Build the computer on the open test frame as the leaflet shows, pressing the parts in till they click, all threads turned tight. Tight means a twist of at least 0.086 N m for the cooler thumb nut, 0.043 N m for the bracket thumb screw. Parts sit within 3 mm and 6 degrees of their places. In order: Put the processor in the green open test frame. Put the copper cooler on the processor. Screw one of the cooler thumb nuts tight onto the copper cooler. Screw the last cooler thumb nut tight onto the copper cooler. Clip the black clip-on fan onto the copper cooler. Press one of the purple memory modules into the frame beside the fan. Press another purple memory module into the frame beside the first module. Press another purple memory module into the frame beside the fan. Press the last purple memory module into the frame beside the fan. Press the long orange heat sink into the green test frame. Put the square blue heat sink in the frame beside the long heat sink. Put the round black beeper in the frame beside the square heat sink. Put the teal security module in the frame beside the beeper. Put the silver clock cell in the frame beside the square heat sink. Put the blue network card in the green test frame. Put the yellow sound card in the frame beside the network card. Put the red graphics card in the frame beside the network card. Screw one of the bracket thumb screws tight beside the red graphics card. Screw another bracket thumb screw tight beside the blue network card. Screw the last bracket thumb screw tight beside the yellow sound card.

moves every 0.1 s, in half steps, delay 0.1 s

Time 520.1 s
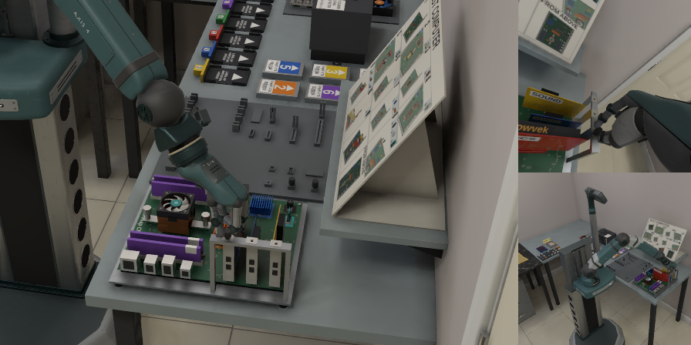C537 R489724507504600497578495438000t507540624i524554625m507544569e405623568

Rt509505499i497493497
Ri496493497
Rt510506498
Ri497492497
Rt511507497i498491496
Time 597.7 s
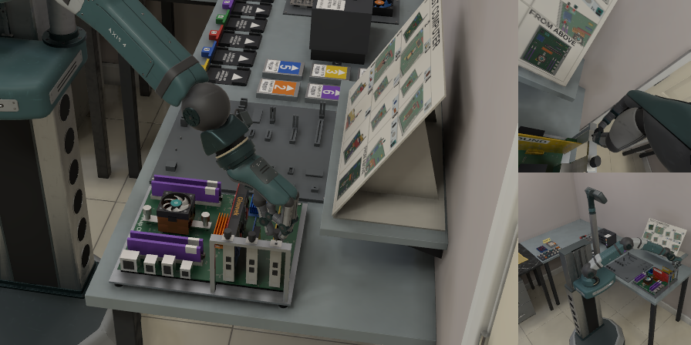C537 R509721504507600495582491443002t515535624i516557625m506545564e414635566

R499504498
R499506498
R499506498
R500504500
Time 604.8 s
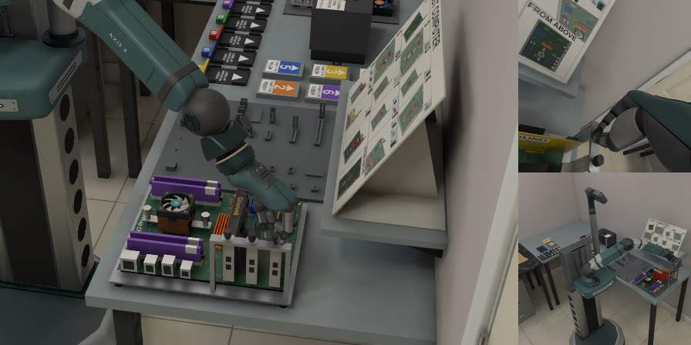C537 R509724503507600495581491442002t514534625i516556625m506545570e414636566

Rt501496500i500505500
Rt497498500i504503500
Rt491501500i508500500
Rt489504500i510496500
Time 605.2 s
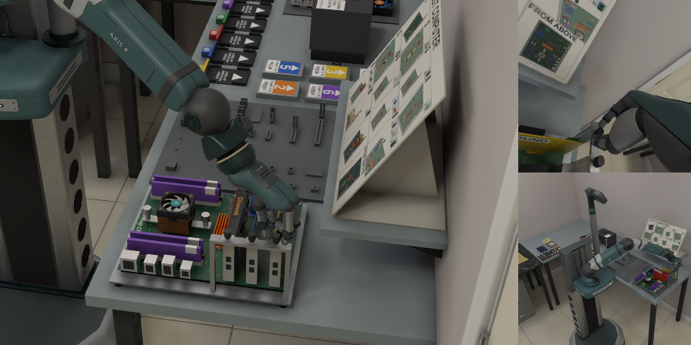C537 R509724504507600495581491443008t511530625i520561625m506545570e414636566

Rt492506500i508494500
Rt498508499i502493499
Rt505510499i497490498
Rt509511498i494489496
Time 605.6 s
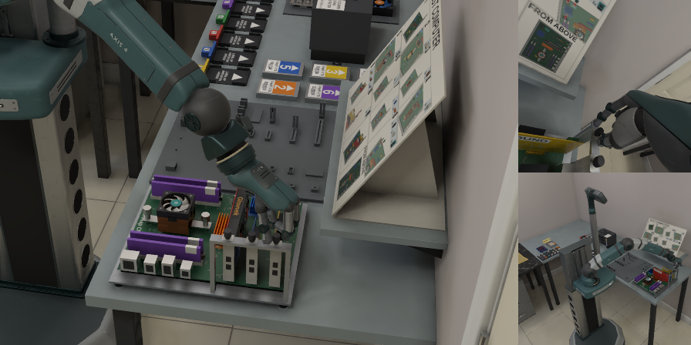C537 R509724504507600495581491442000t505538624i526553625m506545570e414636566

Rt510507499i496493497
hold
Rt510507498i497494497
hold
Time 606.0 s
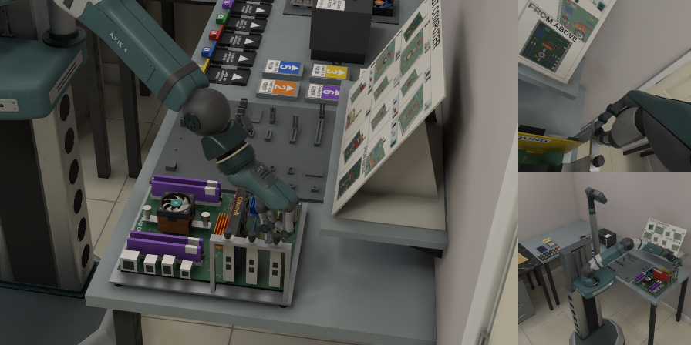C537 R509724504507600495581491442000t507538625i524553625m506545570e414636566

Rt510508497i496492496
Rt510509497
Ri497491496
Rt509511496i498490496
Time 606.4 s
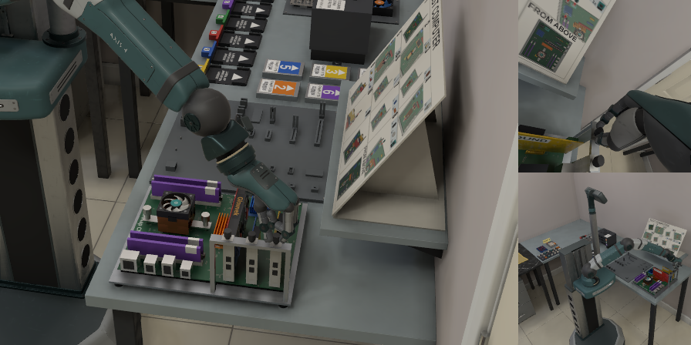C537 R509724503507600495581491442001t511535625i519556625m506545570e414636566

Rt508512496
Rt504499500i498501500
Rt503497500i499504500
Rt502496500i499505500
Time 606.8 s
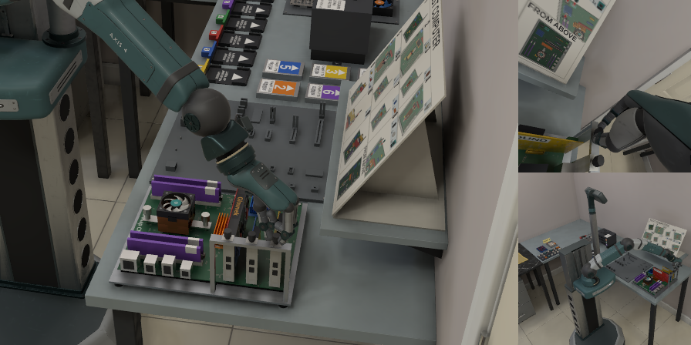C537 R509724503507600495581491442003t514533625i516557625m506545570e414636566

Rt499497500i502504500
Rt493500500i506501500
Rt489503500i510497500
Rt489506500i509495500
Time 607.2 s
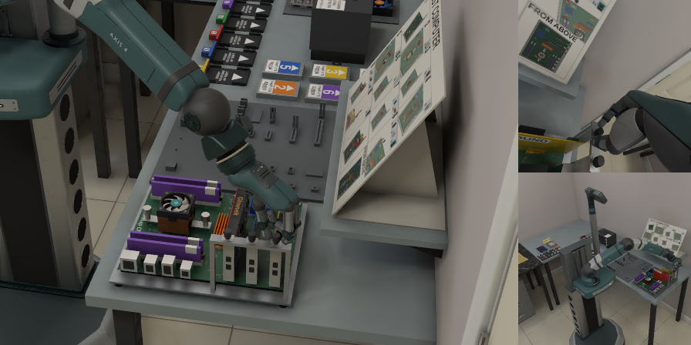C537 R509724504507600495581491442008t511530625i520561625m506545570e414636566

Rt495507500i505494500
Rt503509499i499492498
Rt509511498i495489497
Rt509510498i494489497
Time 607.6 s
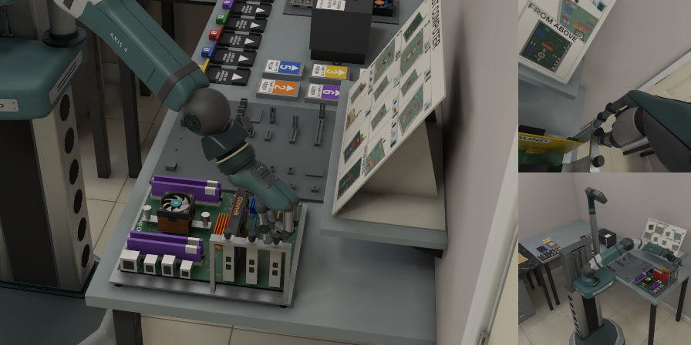C537 R509724504507600495581491442000t506538624i525552624m506545570e414636566

Rt510506499i496493498
hold
Rt510507498i498493496
R498500501t510508497i497493496
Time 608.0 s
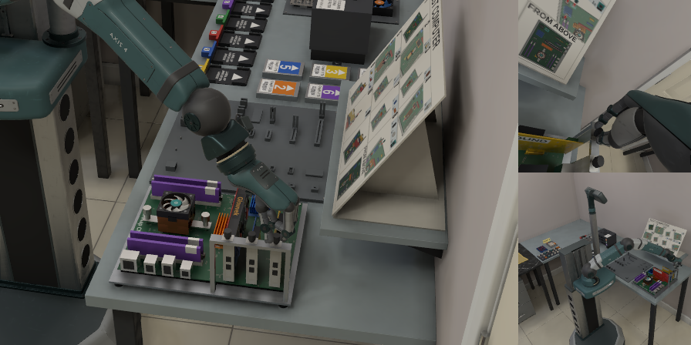C537 R509724503507600495581491442000t508537625i523553626m506545570e414636566

Ri496492496
Rt509510497
Ri498490496
Rt508512496
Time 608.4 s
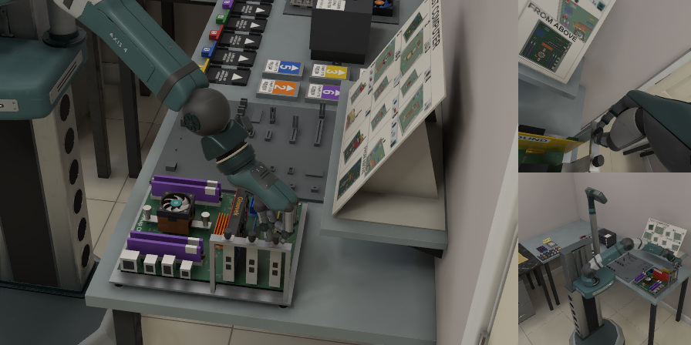C537 R509724503507600495581491442001t512535625i518556625m506545570e414636566

hold
Rt503498500i498503500
Rt502495500i498505500
Rt501496500i500505500
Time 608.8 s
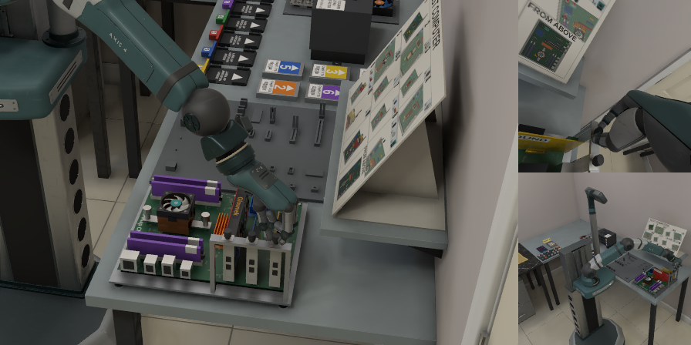C537 R509724504507600495581491442005t515532625i516559625m506545570e414636566

Rt496498500i505502500
Rt491502500i509499500
Rt488505500i510495500
Rt492507499i506494499
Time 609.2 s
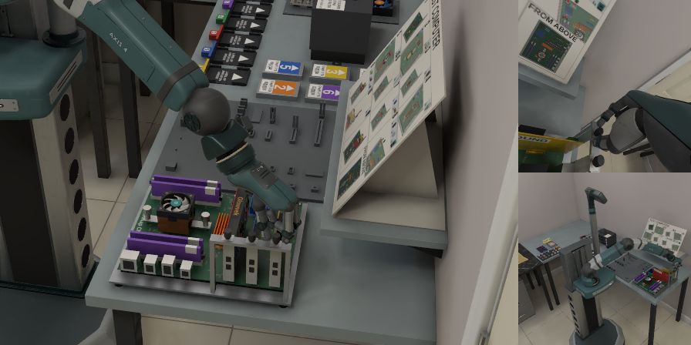C537 R509724504507600495581491442007t509531625i523560625m506545570e414636566

Rt500508499i501493499
Rt507510499i496490498
Rt510511499i495489497
Rt510506499i496493497
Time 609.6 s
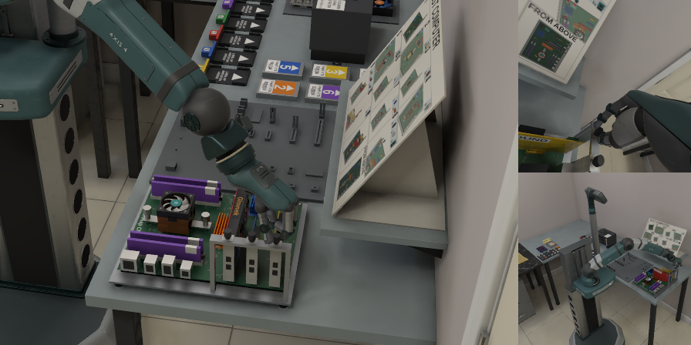C537 R509724504507600495581491442000t506539625i525552625m506545570e414636566

hold
Ri496493497
Rt509508498
Rt509509497i496492496
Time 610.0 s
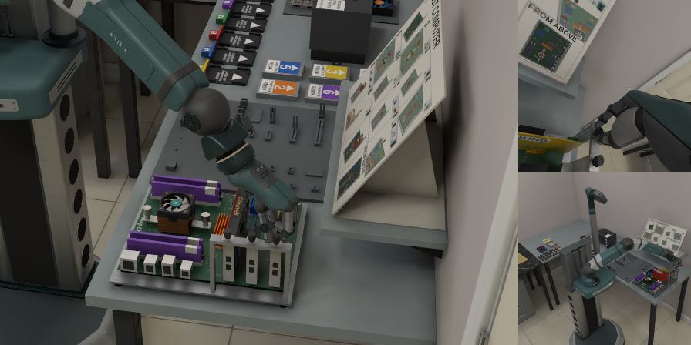C537 R509724504507600495581491442000t508537625i522554625m506545570e414636566

Rt510510497
Rt510510496i498490495
Rt509511496i499490496
hold
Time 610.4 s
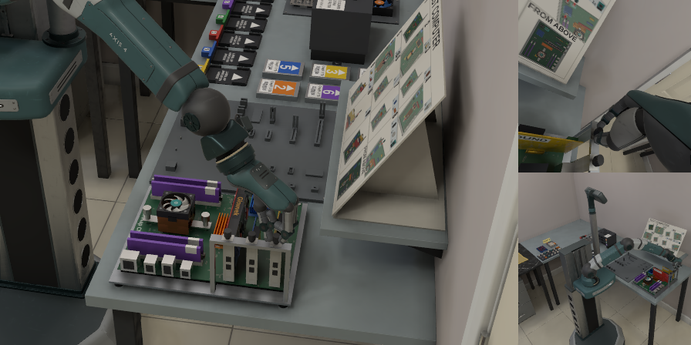C537 R509724503507600495581491442001t512535625i518556625m506545570e414636566

Rt503499500i498501500
Rt503496500i499504500
Rt502495500i499505500
Rt498497500i502503500
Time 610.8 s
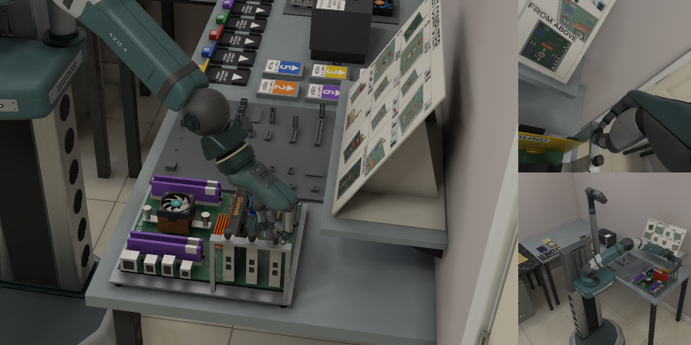C537 R509724504507600495581491442005t515532625i516559625m506545570e414636566

Rt492500500i507500500
Rt488504500i510496500
Rt490506500i509495500
Rt497507499i504494499
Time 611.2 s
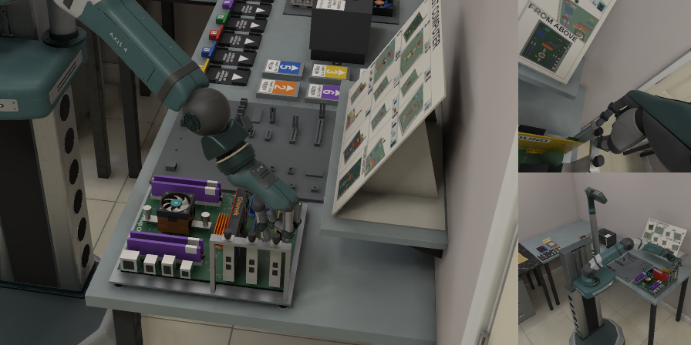C537 R509724504507600495581491442005t506532625i525559625m506545570e414636566

Rt505510499i498491498
Rt509511499i494489497
Rt510507500
Rt509506499
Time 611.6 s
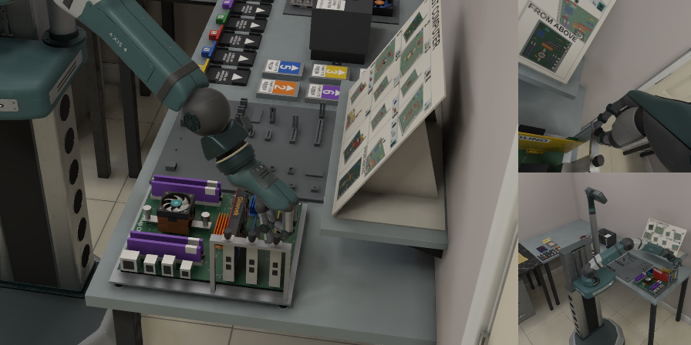C537 R509724504507600495581491442000t506538625i524553625m506545570e414636566

Rt509507498i497493497
Rt510507498
Rt510508497i497492496
Rt510509497i497491496
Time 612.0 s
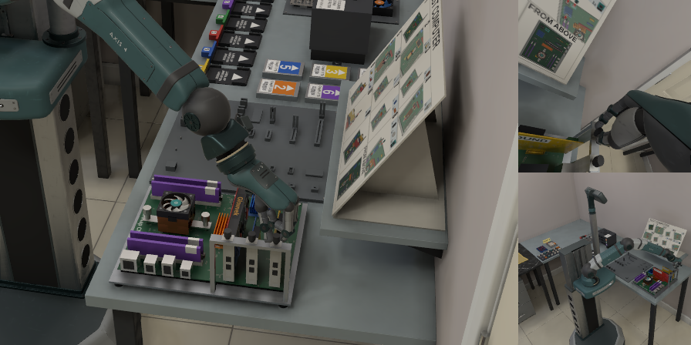C537 R509724504507600495581491442000t508536625i522554625m506545570e414636566

Ri497491496
Rt509511497i497490496
Rt508512496
Rt503500500i498501500
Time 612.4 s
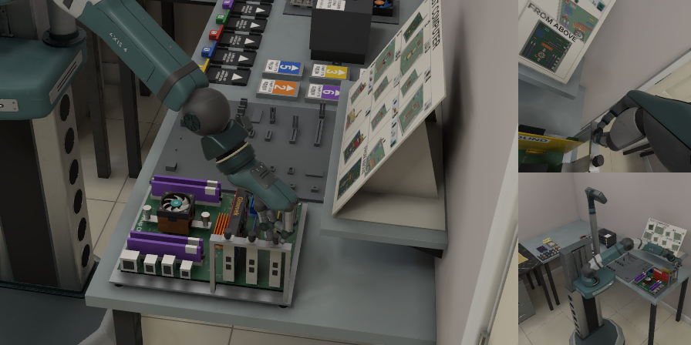C537 R509724504507600495581491442001t514534625i517556625m506545570e414636566

Rt502497500i500503500
Rt501496499i499505499
Rt499497499i501504499
Rt494499500i505502500
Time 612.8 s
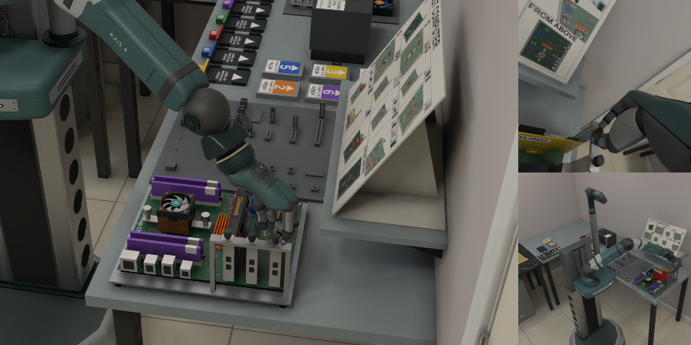C537 R509724504507600495581491442006t516531624i516560625m506545570e414636566

Rt490502500i510498500
Rt489505500i510495500
Rt494507500i506494500
Rt501508500i500492499
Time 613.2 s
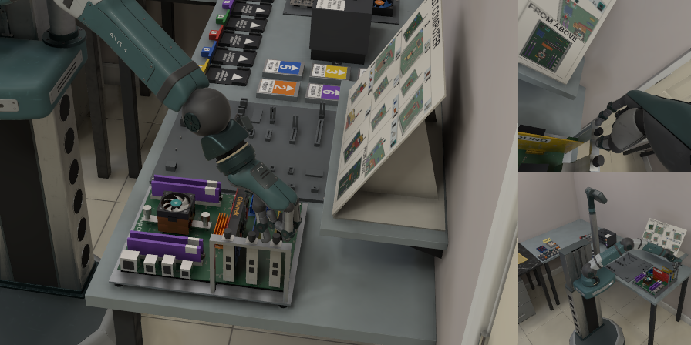C537 R509724504507600495581491442003t505533625i526558625m506545570e414636566

Rt507511499i495489498
Rt509511498i494489496
Rt510506499i496493498
Ri497493497
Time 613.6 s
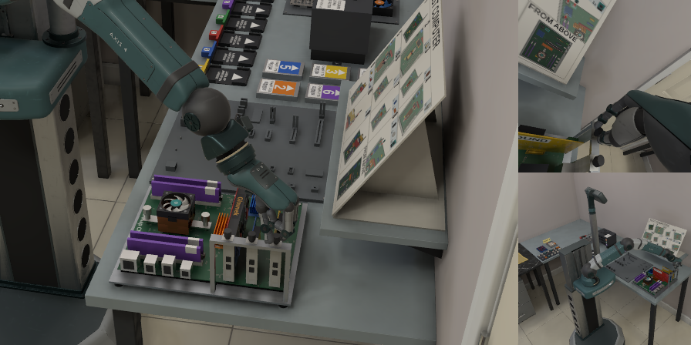C537 R509724504507600495581491442000t506539625i524553625m506545570e414636566

Rt510507498i497493497
Rt509508497
Rt509509497i496491496
Rt509510496
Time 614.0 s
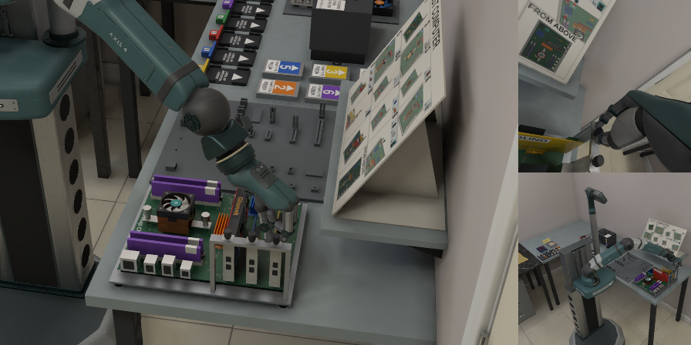C537 R509724504507600495581491442000t509536625i521555626m506545570e414636566

Rt509511496
Ri499490496
hold
Rt503499500i499502500
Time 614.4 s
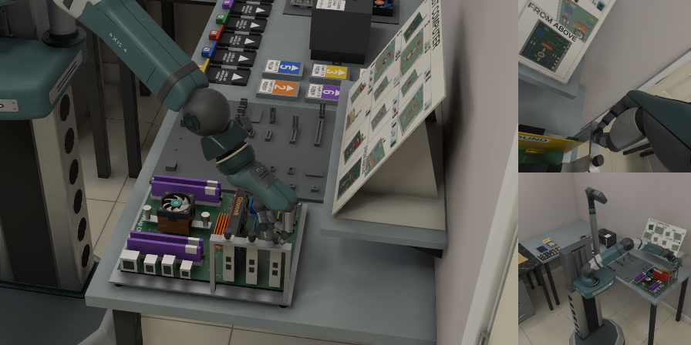C537 R509724503507600495581491442001t514534625i516556625m506545570e414636566

Rt502496500i500505500
Rt501496500
Rt496498500i503503500
Rt491501500i508499500
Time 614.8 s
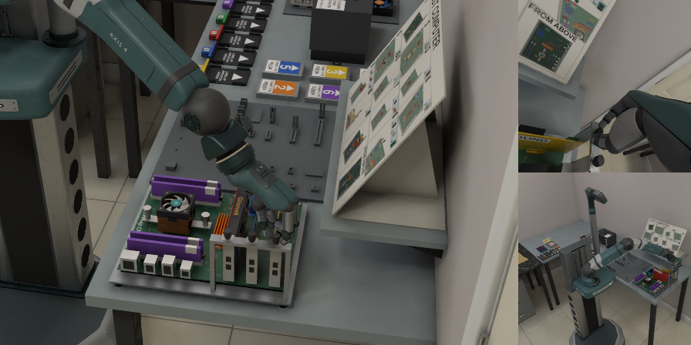C537 R509724504507600495581491442008t515530625i517561625m506545570e414636566

Rt488504500i510496500
Rt492506499i508494499
Rt498507500i502493499
Rt506510499i497491498
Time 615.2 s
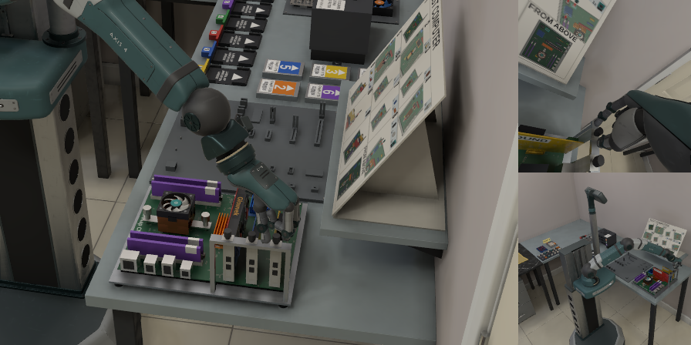C537 R509724504507600495581491442001t504535624i527556625m506545570e414636566

Rt509511499i494489497
Rt510507499i496493497
hold
Rt510507498i497493497
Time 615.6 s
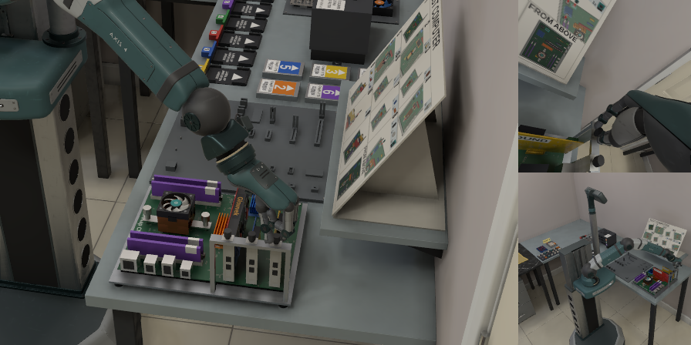C537 R509724504507600495581491442000t507538625i524553625m506545570e414636566

hold
Rt510508497i496492496
Rt510509497i496491496
hold
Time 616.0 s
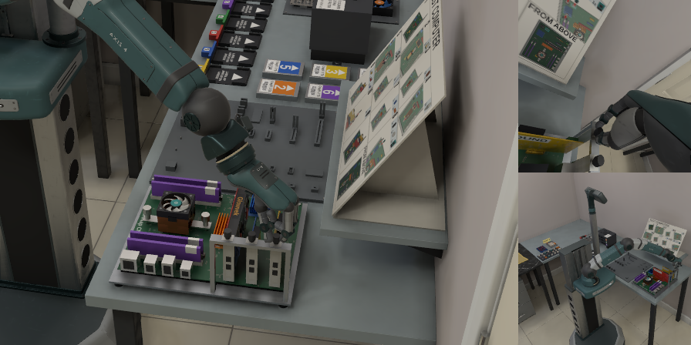C537 R509724504507600495581491442000t509536625i521555625m506545570e414636566

Rt509511496i498490496
hold
Rt503499500i499501500
Rt502497500i500504500
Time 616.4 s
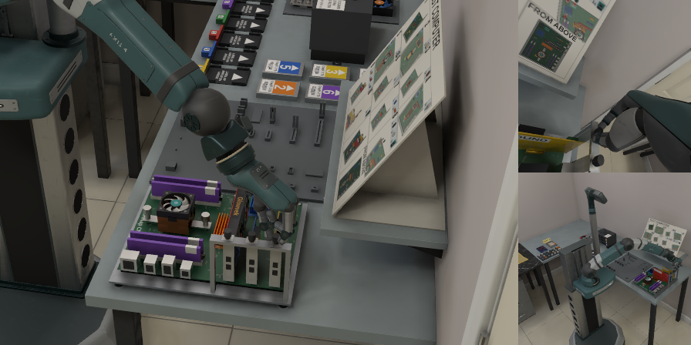C537 R509724503507600495581491442002t515534625i516556625m506545570e414636566

Rt501496500i499505500
Rt498497500i501503500
Rt493500500i506501500
Rt489503500i510497500
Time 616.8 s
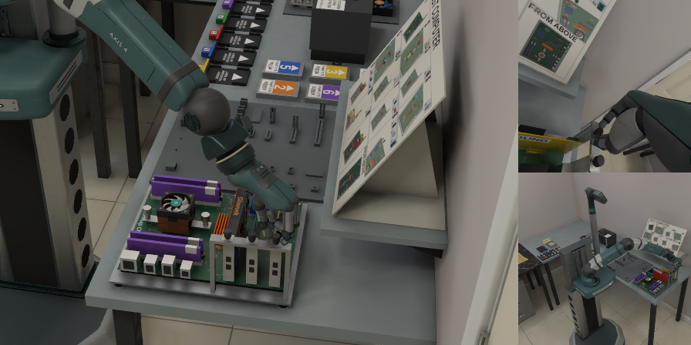C537 R509724504507600495581491442008t514530625i517561625m506545570e414636566

Rt489506500i510495500
Rt495507499i505494499
Rt503509499i499492498
Rt509511498i495489497
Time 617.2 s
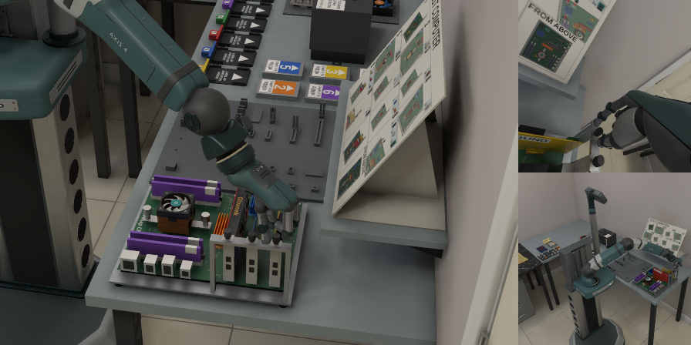C537 R509724504507600495581491442000t504537624i526554625m506545570e414636566

Rt509510499i494489497
Rt510506499i496493497
Ri497493497
Rt510507498i497493497
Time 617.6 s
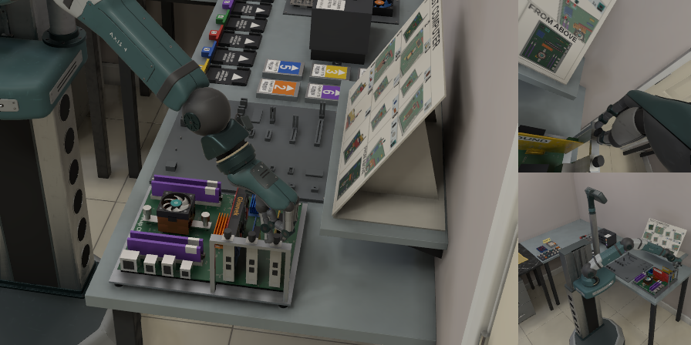C537 R509724504507600495581491442000t508537625i523554625m506545570e414636566

Ri497492496
Rt510509497i497491496
Rt509510496i497491495
Rt509511496i497490496
